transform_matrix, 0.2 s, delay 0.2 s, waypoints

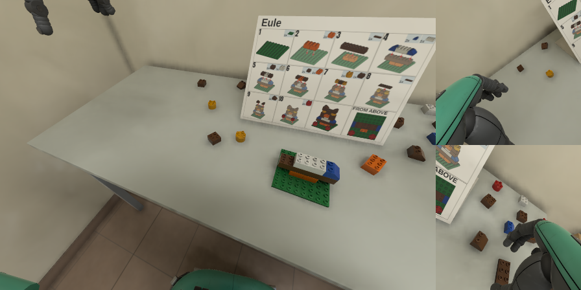R 500 -464 93, 1 -1 -100, 94 -34 1, 57, tips 15 10 124, 24 83 125, 7 82 125, -10 40 66, -22 39 59. L 497 299 333, 0 -1 -100, -99 17 -1, 96, tips 15 12 123, 21 -106 124, 4 -106 125, -13 -107 122, -28 -104 102. Base. Head 11 33. Camera 218 17 379, 62 16 -76, 18 -98 -6
right matrix: 0.337 0.941 0.006 0.500 0.941 -0.337 -0.006 -0.464 -0.003 0.008 -1.000 0.093; gripper: 0.057; thumb: 0.015 0.010 0.124; index: 0.024 0.083 0.125; middle: 0.007 0.082 0.125; ring: -0.010 0.040 0.066; little: -0.022 0.039 0.059
left matrix: -0.168 -0.986 0.004 0.497 -0.986 0.168 -0.008 0.299 0.007 -0.005 -1.000 0.333; gripper: 0.096; thumb: 0.015 0.012 0.123; index: 0.021 -0.106 0.124; middle: 0.004 -0.106 0.125; ring: -0.013 -0.107 0.122; little: -0.028 -0.104 0.102
base: 0.000 0.000 0.000
head: 0.190 0.567

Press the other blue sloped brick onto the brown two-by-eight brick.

right matrix: 0.337 0.941 0.006 0.500 0.941 -0.337 -0.006 -0.464 -0.003 0.007 -1.000 0.093; thumb: 0.015 0.011 0.124; index: 0.024 0.082 0.125; ring: -0.010 0.041 0.065; little: -0.021 0.039 0.059
left matrix: -0.164 -0.987 0.005 0.498 -0.987 0.164 -0.007 0.299 0.006 -0.006 -1.000 0.333
base: -0.008 -0.052 0.065
